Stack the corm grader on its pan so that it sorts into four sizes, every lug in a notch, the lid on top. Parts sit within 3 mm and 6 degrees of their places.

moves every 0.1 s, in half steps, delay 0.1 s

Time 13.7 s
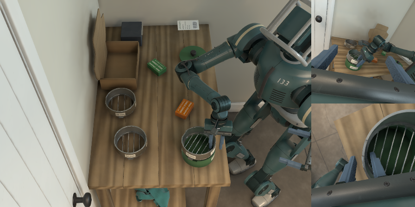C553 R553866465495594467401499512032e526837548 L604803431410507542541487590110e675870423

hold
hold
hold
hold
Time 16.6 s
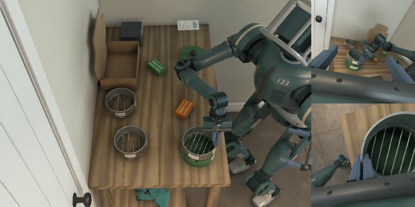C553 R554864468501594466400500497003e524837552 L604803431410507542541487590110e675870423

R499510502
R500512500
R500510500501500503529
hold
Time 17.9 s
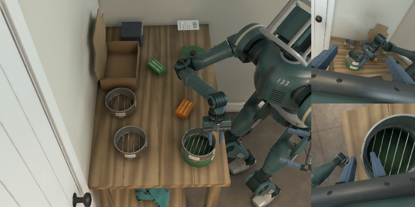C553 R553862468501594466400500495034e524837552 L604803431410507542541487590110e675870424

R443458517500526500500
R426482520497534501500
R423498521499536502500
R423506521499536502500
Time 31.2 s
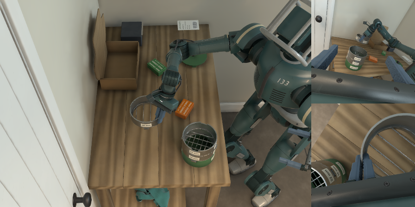C553 R497845482475592471424500565005e519825566 L604803431410507542541487590110e675870424

R567468422500502500500
R567468422499502502500
R567466420499502502500e521478411
R567466422500502500500
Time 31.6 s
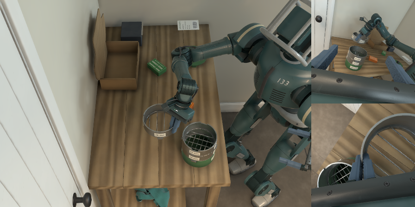C553 R511839466474592471425500566005e522820549 L604803431410507542541487590110e675870424

R567466420500502500500
R567466422
R568466423499504502500
R565466426
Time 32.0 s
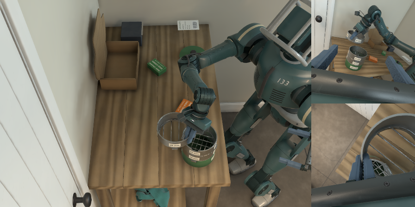C553 R525832449474592471427500568005e530813532 L604803431410507542541487590110e675870424

R557472435
R544478449500502500500
R526486470
hold
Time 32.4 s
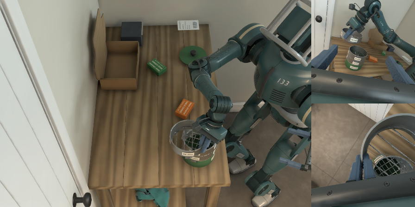C553 R534827438473592472428500569005e537808522 L604803431410507542541487590110e675870424

hold
hold
hold
R500500500502500501500
B498502498
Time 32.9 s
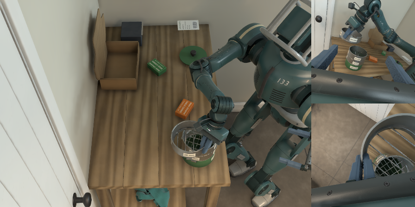C553 R535827438473592472428500569005e539807521 L604803431410507542541487590110e675870424

B495507491
B491514482
B487521473
B483528466
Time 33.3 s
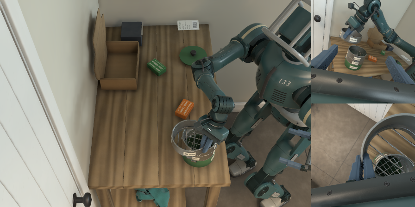C553 R536827439472592473430500572005e544807523 L605803430411507545544487589110e675870419

B481532461
B480534458
B480534457
B481533458
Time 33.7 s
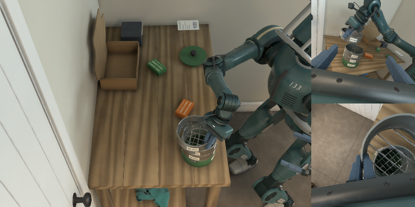C553 R539827443470592476438500578005e554807525 L607803427416507554553487584110e676870410

B483529463
B485524470
B489518478
B494510487
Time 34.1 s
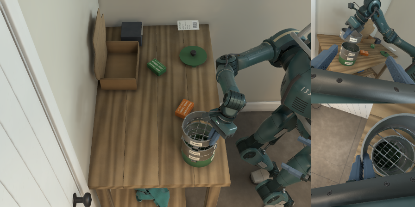C553 R543827447467592479447500585005e567807527 L609803423423507563562487577110e675870399

hold
hold
hold
hold
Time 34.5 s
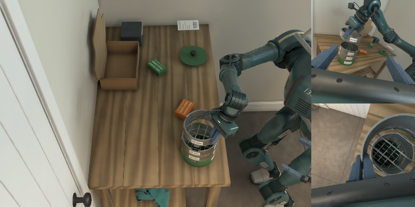C553 R543827448467592480449500586005e570807527 L609803423424507565564487576110e675870397

hold
hold
R499532513
R497562523502500501500
R496570524502502501500
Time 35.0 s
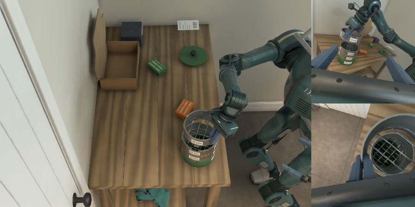C553 R543831450466592480449500586005e568812530 L609803423424507565564487576110e675870397

R497554516
R501542507
R501532503
R499520502
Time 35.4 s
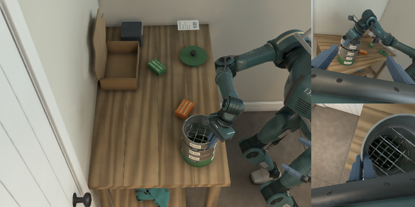C553 R543843452466592481449499586005e566818534 L609803423424507565564487576110e675870397

R500512500500500500527
R502504501
hold
hold
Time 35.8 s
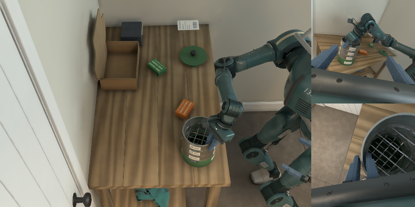C553 R543845453466592481450499586023e566819534 L609803423424507565564487576110e675870397

hold
hold
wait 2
R500464500
R499430506500502500520
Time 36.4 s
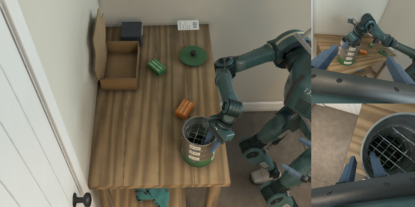C553 R543845453466592481449499586032e566817534 L609803423424507565564487576110e675870397

R499428537500510500500
R497454573500518500500e482454557
R496482601500526500500e476450594
R496502614501528498500e481454609
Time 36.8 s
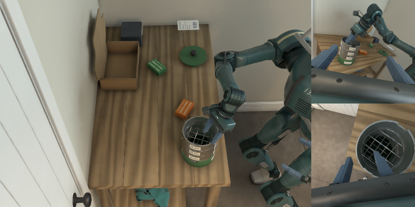C553 R543832463464592484457499590052e563807544 L609803423424507565564487576110e675870397

R497514617502526496500e488472613
R495518616501524498500e495488607
R495522616501524498500e503490604
R497524617501524498500e510494602
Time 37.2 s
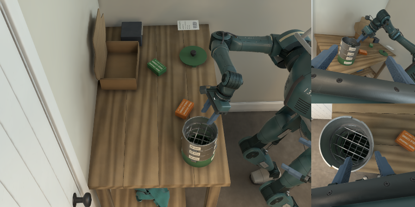C553 R542834484462592490473500596052e562804562 L609803423424507565564487576110e675870397

R498524615501524498500
R496526614501522498500
R496526614501520498500
R496526614501520498500
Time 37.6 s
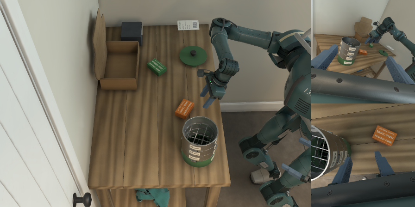C553 R541839508462592496490500599052e564805584 L609803423424507565564487576110e675870397

R496528614501520498500
R495528611501520498500
R495528611501520498500
R497528612500520500500
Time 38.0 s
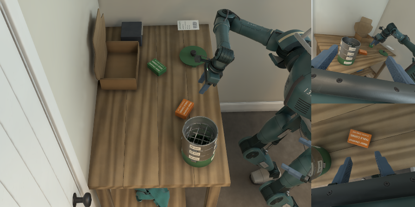C553 R540845535463593502506500600052e576811609 L609803423424507565564487576110e675870397

R497528612500520500500
R497526612501520498500
R497526612501520498500
R498526610500520500500
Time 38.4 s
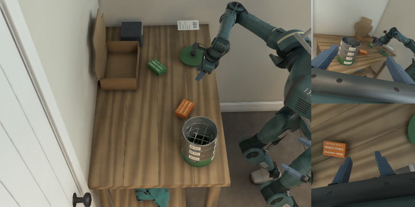C553 R540851559464593507521500598052e592814624 L609803423424507565564487576110e675870397

R497526612500520500500
R496526614500520500500
R497526612501520498500
R497528612501520498500
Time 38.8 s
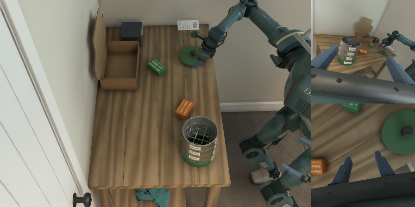C553 R539857583466593512535500594052e609814634 L609803423424507565564487576110e675870397

R496528614500520500500
R496526609500520500500
R498522595500518500500
R498518575500514500500
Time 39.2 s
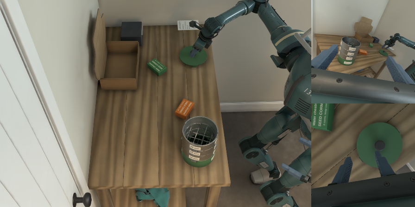C553 R539862607469593517548500588052e621813638 L609803423424507565564487576110e675870397

R499510543
hold
hold
hold
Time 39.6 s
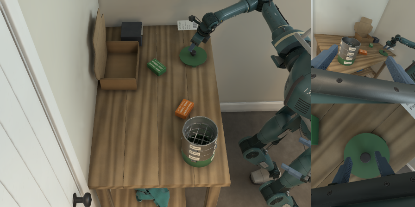C553 R539864615469593518552500586052e623813638 L609803423424507565564487576110e675870397

hold
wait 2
R498500499
hold
hold
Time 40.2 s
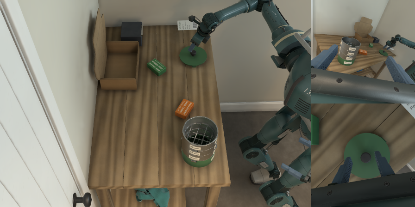C553 R538864614469593518552500586052e623813638 L609803423424507565564487576110e675870397

hold
R502526501500502500500
R504554502501502498492
R504566502
R502558501
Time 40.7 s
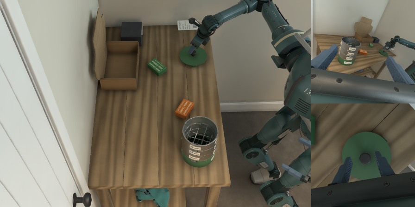C553 R539870614470593519552500585052e622813638 L609803423424507565564487576110e675870397

R503536499
hold
hold
R502500501500500500460
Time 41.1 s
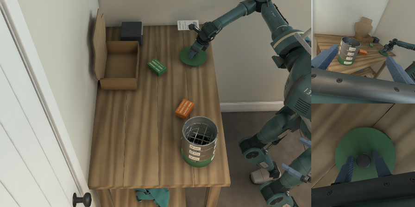C553 R539878614470594519552499585044e622813638 L609803423424507565564487576110e675870397

R500500500500500500460
R500500500500500500465
hold
hold
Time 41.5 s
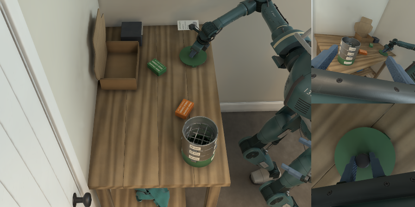C553 R539878615470594519552499585029e622813638 L609803423424507565564487576110e675870397

hold
R500464500
R500428496
R496414470500492500500
R492424438502484501500
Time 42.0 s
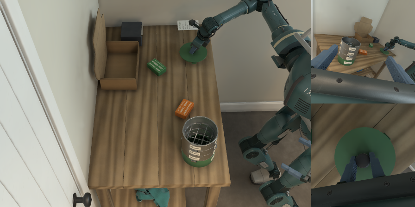C553 R539866612470594518551500586029e622813638 L609803423424507565564487576110e675870397

R488440412502476501500
R486454398500474500500
R485466393500472500500
R485468389500470500500e431502472 Le500500500
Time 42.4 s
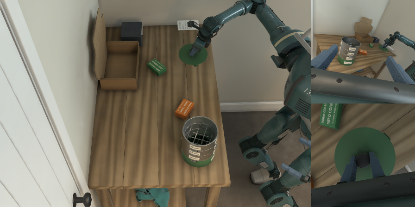C553 R537857595467594514537499593029e614814636 L609803423424507565564487576110e675870397

R487466390499470502500
R485464393499472502500
R486468391498472499500
R486468391500472500500
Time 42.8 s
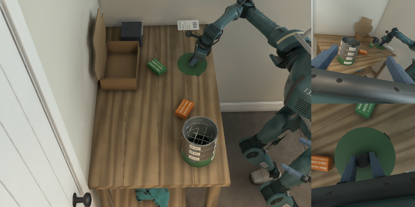C553 R533849569465593505513500599029e594814626 L609803423424507565564487576110e675870397

R486466391500470500500
R487466390500470500500
R486468391500472500500e435484433
R486468391499472502500e442480429
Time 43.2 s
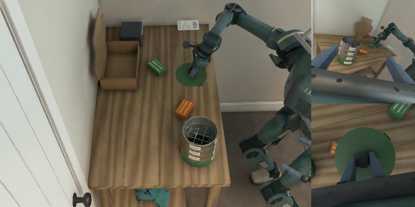C553 R530842546465594498492499600029e579812612 L609803423424507565564487576110e675870397

R486466391499470502500e447482427
R488466392498470499500e451484422
R489466390498472499500e457476418
R489468390499472502500e462480416
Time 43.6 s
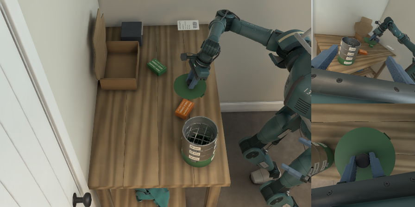C553 R527836523467594490471500596029e569807596 L609803423424507565564487576110e675870397

R487466390499472502500e467478409
R486466391499472502500
R488466392499470502500
R489466395499472502500
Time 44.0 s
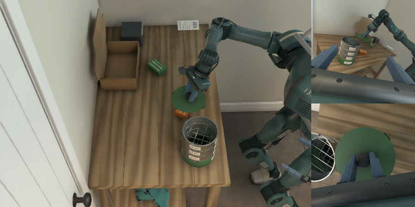C553 R525829499469594483452500588029e563803576 L609803423424507565564487576110e675870397

R490470408500476500500
R492478429500480500500
R494486458
hold
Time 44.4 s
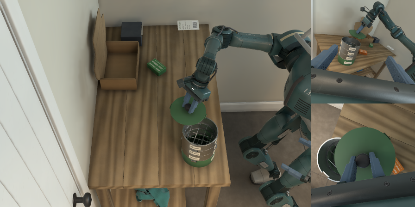C553 R523824484472594479440500580029e562800563 L609803423424507565564487576110e675870397

hold
hold
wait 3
R501500503
hold
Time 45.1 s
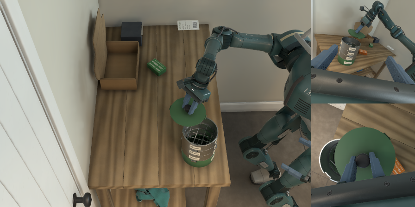C553 R523824484471594479440500580029e562799562 L609803423424507565564487576110e675870397

hold
hold
R523506473
R544512445500498500500
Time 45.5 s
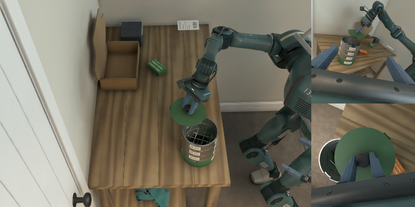C553 R524825483472594479440500580029e562799561 L609803423424507565564487576110e675870397

R556516426
R553518429
R537522451
R517526475500498500500
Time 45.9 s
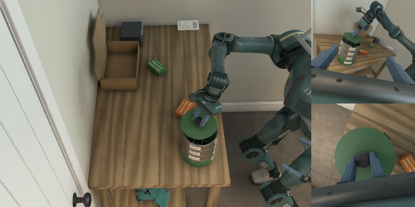C553 R534829469471594479439499580029e563800551 L609803423424507565564487576110e675870397

R506528492
R503528497500500500500
R502520501
R502512501500500500519
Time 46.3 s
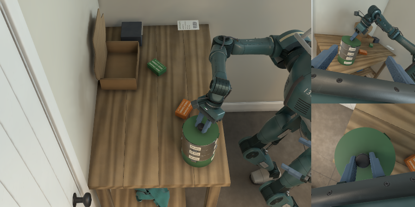C553 R535835468472594479439499579029e563803551 L609803423424507565564487576110e675870397

hold
hold
hold
hold
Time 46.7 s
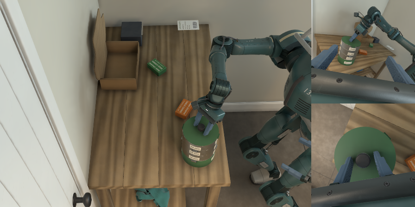C553 R535835468472594479439499579048e562803551 L609803423424507565564487576110e675870397

hold
R502472501
R507444505
R524434521
R543446541
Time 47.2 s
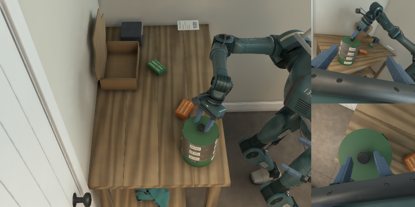C553 R538826469472594479439499579048e563799552 L609803423424507565564487576110e675870397

R557456555
R563468560
R567474562
R565478561e508472556
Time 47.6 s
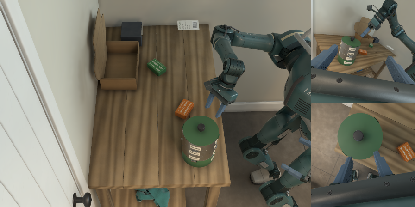C553 R548819480471593478439499579048e563796560 L609803423424507565564487576110e675870397

R556480553e513466551
R544486539503500499500
R524494521
hold
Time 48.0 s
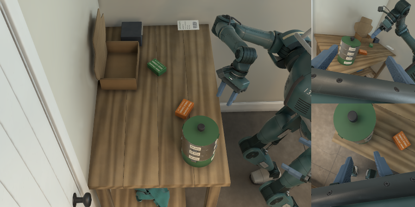C553 R559815490471593479439499579048e565791570 L609803423424507565564487576110e675870397

hold
hold
hold
hold
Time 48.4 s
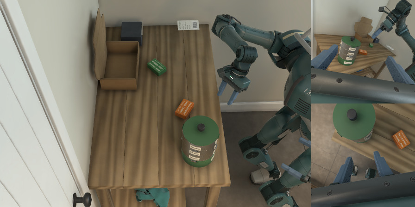C553 R559815490472594479439499579048e565791571 L609803423424507565564487576110e675870397

hold
hold
hold
hold
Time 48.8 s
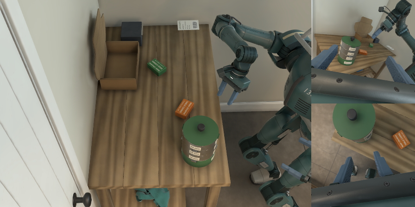C553 R559815490472594479439499579048e565791571 L609803423424507565564487576110e675870397

hold
hold
hold
hold
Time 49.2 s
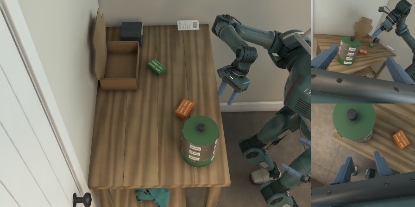C553 R559815490472594479439499579048e565791570 L609803423424507565564487576110e675870397

done
